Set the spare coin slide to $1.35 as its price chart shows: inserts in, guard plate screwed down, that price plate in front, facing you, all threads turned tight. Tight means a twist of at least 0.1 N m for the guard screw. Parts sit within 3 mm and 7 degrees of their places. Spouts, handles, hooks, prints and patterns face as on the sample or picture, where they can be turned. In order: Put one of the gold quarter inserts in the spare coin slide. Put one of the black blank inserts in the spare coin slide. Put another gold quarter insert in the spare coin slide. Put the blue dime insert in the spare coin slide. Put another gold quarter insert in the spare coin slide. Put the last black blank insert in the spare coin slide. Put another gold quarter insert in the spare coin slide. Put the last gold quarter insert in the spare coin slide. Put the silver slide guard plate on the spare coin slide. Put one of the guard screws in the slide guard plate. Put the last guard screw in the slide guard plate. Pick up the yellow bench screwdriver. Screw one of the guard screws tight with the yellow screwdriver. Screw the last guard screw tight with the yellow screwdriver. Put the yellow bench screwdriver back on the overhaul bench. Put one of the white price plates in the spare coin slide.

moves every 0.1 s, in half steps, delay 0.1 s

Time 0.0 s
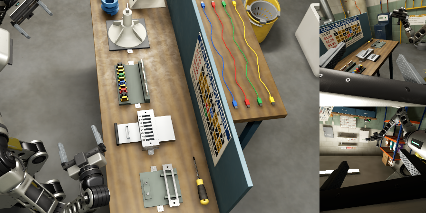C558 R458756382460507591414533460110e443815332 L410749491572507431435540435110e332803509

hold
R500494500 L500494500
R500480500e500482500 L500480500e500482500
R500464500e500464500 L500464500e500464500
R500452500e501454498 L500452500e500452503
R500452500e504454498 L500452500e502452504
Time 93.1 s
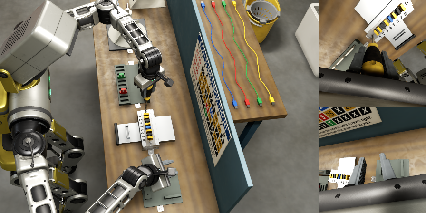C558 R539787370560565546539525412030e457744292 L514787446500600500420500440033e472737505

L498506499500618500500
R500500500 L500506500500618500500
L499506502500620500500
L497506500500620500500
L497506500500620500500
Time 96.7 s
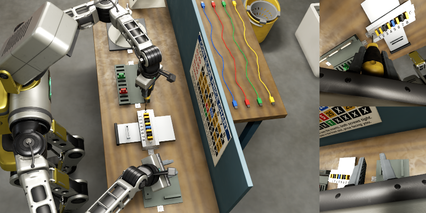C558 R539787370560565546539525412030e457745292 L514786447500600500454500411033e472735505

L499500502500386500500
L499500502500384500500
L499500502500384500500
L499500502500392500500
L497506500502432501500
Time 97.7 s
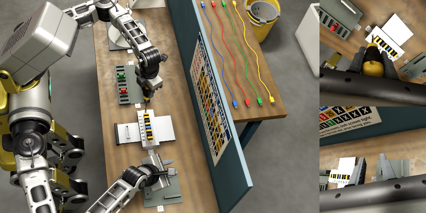C558 R539786370561565546540525412030e457745292 L514787447500600500553500415033e472735506

L501506498502618501500
L500506500502620501500e501500498
L500506500500620500500
L500506500500618500500
L500506500502618501500
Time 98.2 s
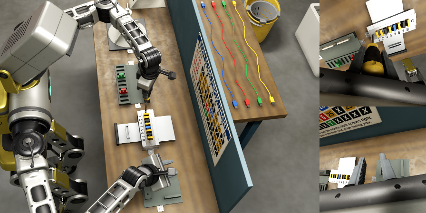C558 R539786370561565546540525412030e457744292 L514787447500600500451500413033e472736505

L500506500502618501500
L500506500502618501500
L497506500500620500500
L497506500500620500500
L499506502500618500500
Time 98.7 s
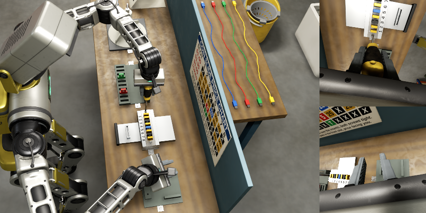C558 R539787370560565546539525412030e457744292 L514787446500600500400500501033e472737505

L499506502502618501500
L499506502502618501500
L499506502500620500500
L499506502500620500500
L499506502500618500500
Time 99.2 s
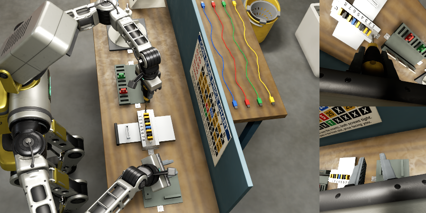C558 R539787370560565546540525412030e457744292 L513787446500600500453500588033e472738505

L499506502500618500500
L500506503500618500500e499496502
L500506503500612500500
L500506503500572500500
L499506502500528500500
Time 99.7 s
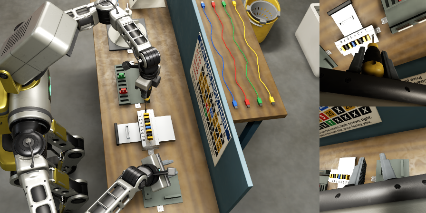C558 R539787370560565546539525412030e457745292 L513787447500600500554500584033e472738506

hold
L500506500
hold
L500498500500498500500
L500492500500486500500
L500490500500448500500
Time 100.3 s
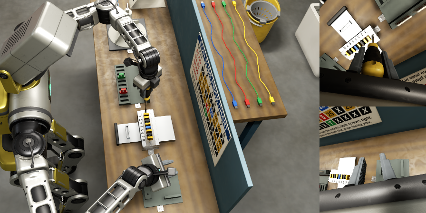C558 R539787370560565546539525412030e457744292 L513787447500600500563500578033e472738506

L501494498500408500500
L501498498500388500500
L501500498500384500500
L501500498500384500500
L501500498500386500500
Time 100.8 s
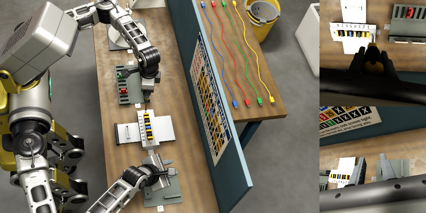C558 R539787370560565546539525412030e457744292 L513786447500600500489500599033e472737505

L501498498500386500500
L501498498498384499500
L503500500498384499500
L503500500500384500500
L502500501500384500500
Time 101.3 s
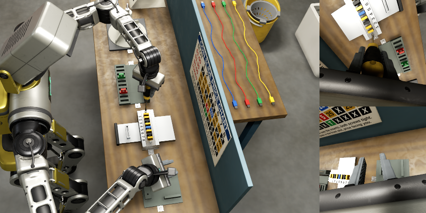C558 R539787370560565546539525412030e457744292 L514786446500600500408500540033e472737505

L502500501500384500500
L502500501500384500500e498490503
L502498501500384500500
L500498503500384500500
L500500503500384500500
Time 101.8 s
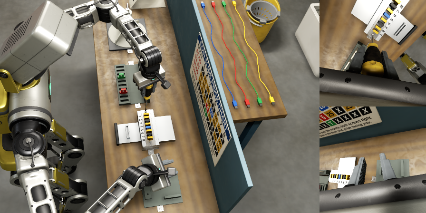C558 R539786371560565546540525412030e457744292 L514786447500600500421500439033e472735505

L500500503500384500500
L499500502500384500500
L499500502502384501500
L499500502502384501500
L497500500500384500500e498484499
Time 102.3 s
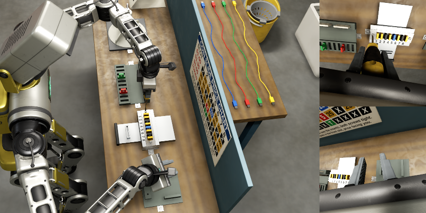C558 R539787371560565546539525412030e457744292 L514786447500600500515500401033e472734506

L497500500500392500500
L499506502500432500500
L500514500500482500500
L500512500500544500500
L500506500500590500500
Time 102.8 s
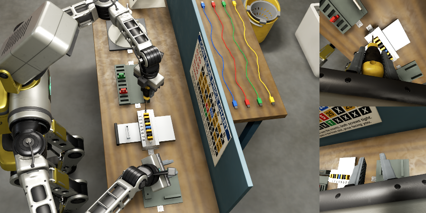C558 R539787370560565546539525412030e457744292 L514788447500600500576500435034e471732506

L500506500502614501500
L501506498502618501500
L501506498502618501500
L500506500502618501500
L500506500500620500500
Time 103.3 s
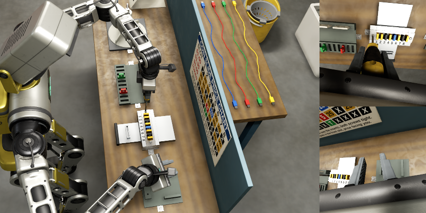C558 R539787370560565546539525412030e457744292 L514788447500600500492500400033e472734505

L500506500500620500500
L500506500502618501500
L500506500502618501500
L498506499502620501500
L497506500500620500500
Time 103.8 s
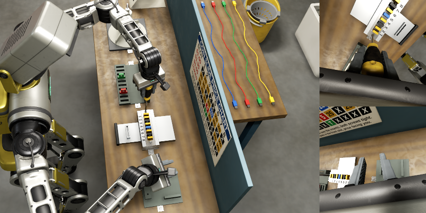C558 R539787370560565546539525412030e457744292 L514788446500600500409500459033e472736505

L497506500500618500500
L499506502502618501500
L499506502502620501500
L499506502500620500500e500498500
L498506503500618500500
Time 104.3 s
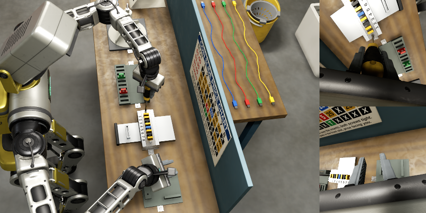C558 R539787370560565546539525412030e457744292 L514788446500600500421500561033e472738505

L499506502500618500500
L499506502500618500500
L499506502500620500500
L499506502500620500500
L500506503500610500500
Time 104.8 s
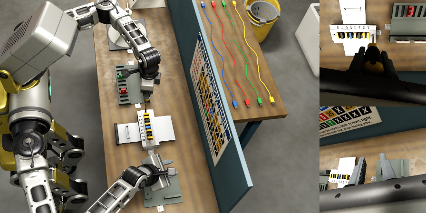C558 R539786371560565546540525412030e457744292 L513788447500600500515500599033e472738506

L500506503500570500500
L500506500500528500500
L500506500
hold
hold
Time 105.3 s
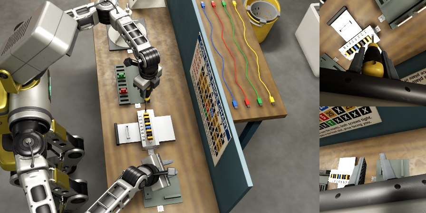C558 R539787370561565546539525412030e457744292 L513788447500600500563500578033e472738506

L500498500500498500500
L500492500500488500500
L500490500500448500500
L501494498500408500500
L501498498500390500500
L501500498500386500500
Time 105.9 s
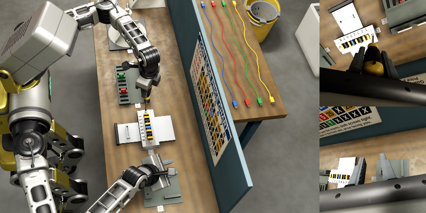C558 R539787370560565546539525412030e457744292 L513786447500600500531500595033e472738506

L501500498500384500500e500492500
L501500498500384500500
L501500498500384500500
L501500498500384500500
L503498500500384500500
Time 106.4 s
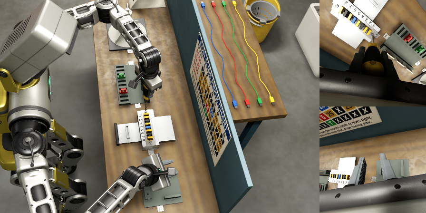C558 R539787371560565546539525412030e457743292 L514787446500600500433500574033e472736505

L503500500500384500500
L502500501500384500500e498488499
L502500501501384498500
L502498501501384498500
L502498501500384500500
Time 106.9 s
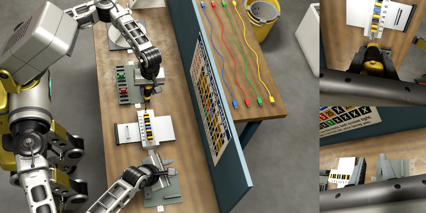C558 R539787370560565546539525412030e457745292 L514787447500600500403500477033e472735505

L500500503500384500500
L500500503500384500500
L499498502500384500500
L499498502500384500500
L499500502501384498500
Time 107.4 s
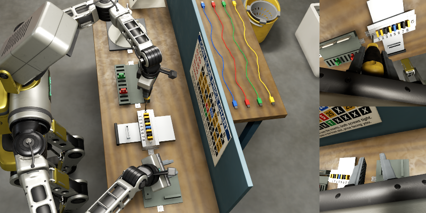C558 R539787370560565546539525412030e457744292 L514786447500600500473500404033e472733505

L499500502501384498500
L499500502500384500500
L499500502500392500500
L499508502500432500500
L497514500500482500500
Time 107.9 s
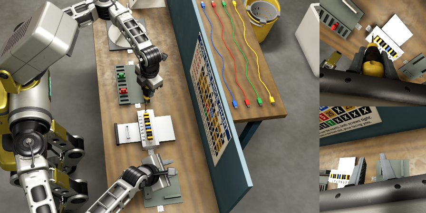C558 R539787370560565546539525412030e457744292 L514786447500600500570500428033e471732506

L500512500500544500500
L501506498502592501500
L503506500502614501500e502502497
L501506498500618500500
L500506500500618500500
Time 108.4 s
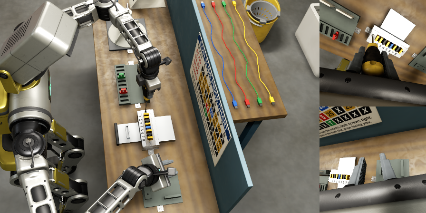C558 R539787370560565546539525412030e457744292 L514788447500600500534500406033e472733505

L500506500502618501500
L501506498502618501500
L500506500502620501500
L498506499502620501500
L498506499502618501500
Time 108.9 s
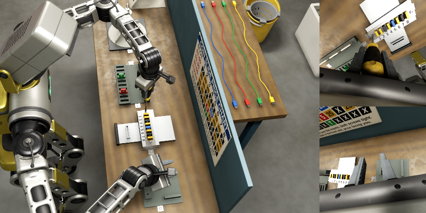C558 R539787370560565546539525412030e457744292 L514788447500600500433500425033e472735505

L497506500502618501500
L499506502500620500500
L499506502502620501500
L499506502502618501500
L499506502502618501500
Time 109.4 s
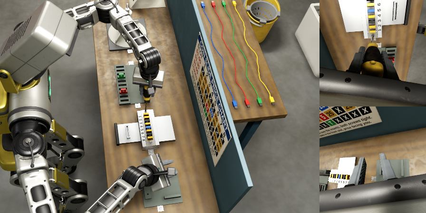C558 R539786371560565546540525412030e457744292 L514788446500600500403500523033e472736505

L498506503500618500500
L498506503500620500500e500498500
L499506502500620500500
L499506502503618500500
L499506502501618498500
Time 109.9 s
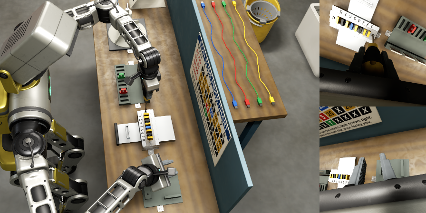C558 R539787370560565546539525412030e457744292 L513788446500600499474501596033e472737506

L500506503500618500500
L500506503500612500500
L500506503500572500500
L500506500500528500500
hold
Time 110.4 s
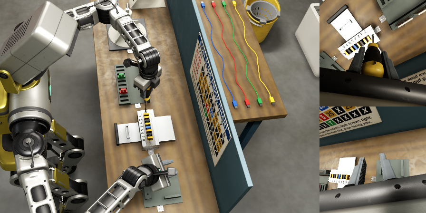C558 R539786370561565546540525412030e457744292 L513788447500600500562500579033e472738506

L500506500
hold
L500498500500498500500
L500490500500486500500
L500490500500448500500
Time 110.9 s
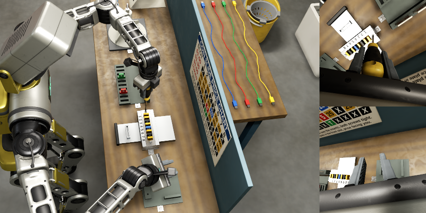C558 R539787370560565546539525412030e457744292 L513788447500600500562500579033e472738506

L501494498500408500500
L501498498502388501500
L501500496500386500500
L500500497500386500500e500492500
L501500498500384500500
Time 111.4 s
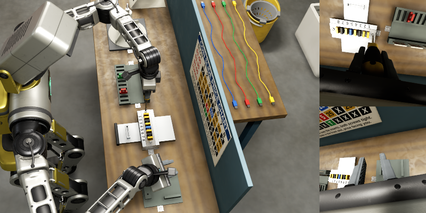C558 R539787370560565546539525412030e457744292 L513787446500600500480500598033e472737505

L503500500500384500500
L503502500500384500500
L503498500500384500500
L502498501500384500500
L502500501501384498500e498486499
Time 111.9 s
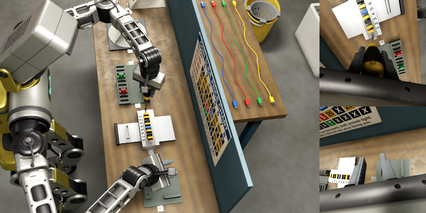C558 R539787371560565546539525412030e457743292 L514787446499600500405499530033e472735505

L502500501501384498500
L502498501500384500500
L502498501500384500500
L500500503500384500500
L499500502500384500500
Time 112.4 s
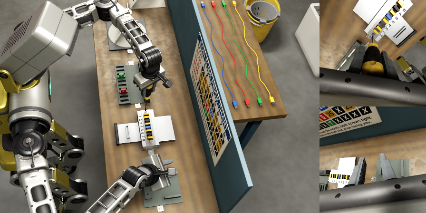C558 R539786371560565546540525412030e457744292 L514787447500600500428500431033e472733505

L499500502500384500500
L500500503500384500500
L500500503501384498500
L499498502501384498500
L497498500500384500500
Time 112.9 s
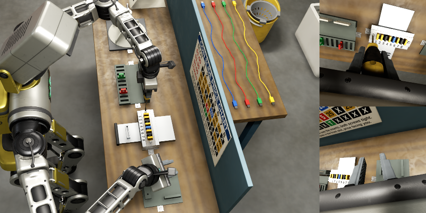C558 R539787371560565546539525412030e457744292 L514787447500600500525500403033e472732505

L497500500500392500500e497486500
L499508502500432500500
L500514500500482500500
L500512500500544500500
L501506498500590500500
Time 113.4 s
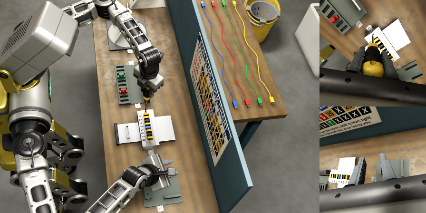C558 R539787370560565546539525412030e457744292 L514788447500600500573500432034e471730506

L501506498502614501500
L501506498502618501500
L500506500499618502500
L500506500499618502500
L500506500502620501500
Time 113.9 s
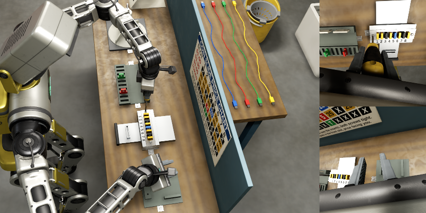C558 R539787370560565546539525412030e457744292 L514788447500600500481500402033e472733505

L498506499502620501500
L498506499502618501500
L498506499502618501500
L498506499502618501500e501502498
L499506502502620501500
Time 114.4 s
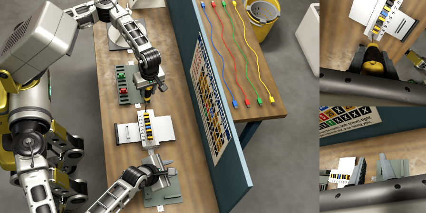C558 R539787370560565546539525412030e457744292 L514788446500600500405500469033e472735505

L499506502502620501500
L499506502502618501500
L499506502502618501500
L498506503500618500500
L498506503500620500500
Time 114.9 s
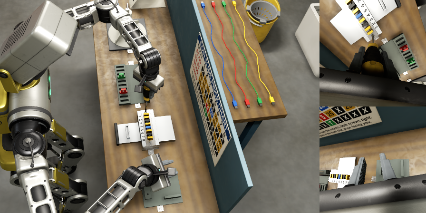C558 R539787370560565546539525412030e457744292 L514788446500600500428500569033e472736505

L498506503500620500500
L499506502502618501500
L499506502502618501500
L500506503500618500500
L499506504500612500500
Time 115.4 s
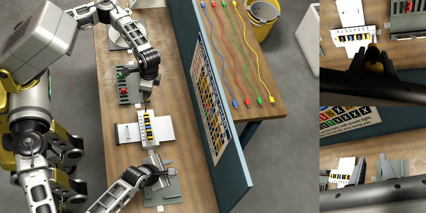C558 R539787370560565546539525412030e457744292 L513788447500600500526500597033e472737505

L500506503500572500500
hold
L500506500500506500500
hold
L500504500
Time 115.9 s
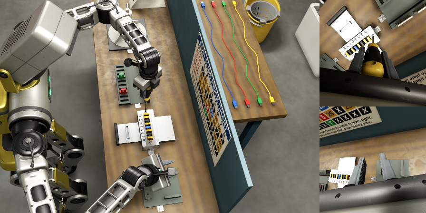C558 R539787370560565546540525412030e457744292 L513788447500600500563500578033e472738506

L502498501500496500500
L500490500500486500500
L500490500500452500500e501484496
L501494498500418500500
L501498498500400500500
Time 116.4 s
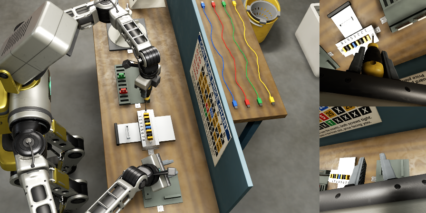C558 R539787370560565546539525412030e457744292 L513787447500600500542500591033e472737506

L501498498500394500500
L500500497500394500500
L501500498500394500500
L501500498500394500500
L501500498500394500500
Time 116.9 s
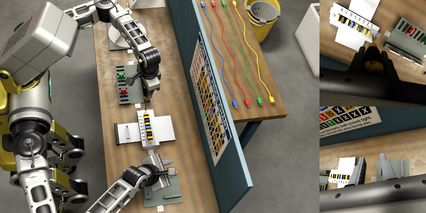C558 R539787370560565546539525412030e457745292 L514787447500600500450500586033e472735505

L501500498500394500500
L502500501500394500500
L502500501500396500500
L503500502500396500500
L502498501501394498500
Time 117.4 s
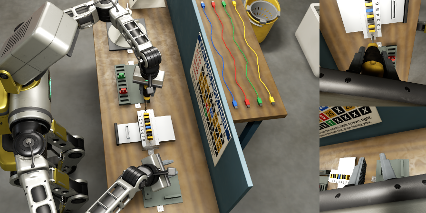C558 R539787370560565546539525412030e457745292 L514787446500600500400500508033e472734505

L502498501501394498500
L502500501500394500500e499490502
L502502501500402500500
L500508500500438500500
L500514500500484500500
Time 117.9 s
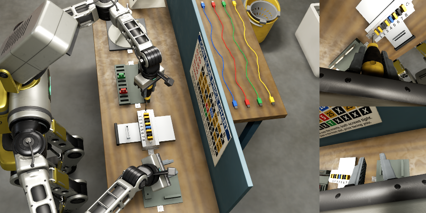C558 R539786371560565546539526412030e457744292 L514787447500600500433500426033e472732505

L500512500500544500500
L497506500500590500500
L498506499500614500500
L498506499502618501500
L497506500502618501500
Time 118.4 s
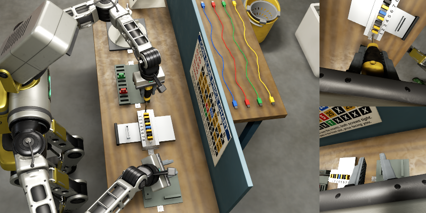C558 R539787371560565546540525412030e457744292 L514788446500600500403500477033e472734505

L497506500500620500500
L499506502500620500500
L499506502502620501500
L499506502502620501500e499502502
L498506503500620500500
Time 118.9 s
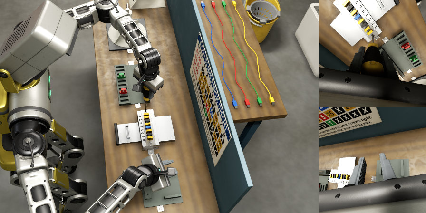C558 R539787370560565546539525412030e457744292 L514788446500600500433500574033e472736505

L498506503500618500500
L499506502502618501500
L500506503502620501500
L500506503500612500500
L500506503500572500500
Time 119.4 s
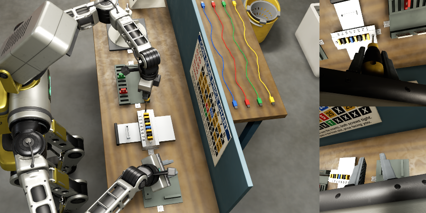C558 R539787370561565546539525412030e457744292 L513788447500600500533500595033e472737506

L499506502500530500500
hold
hold
L500498500500498500500
L500490500500490500500
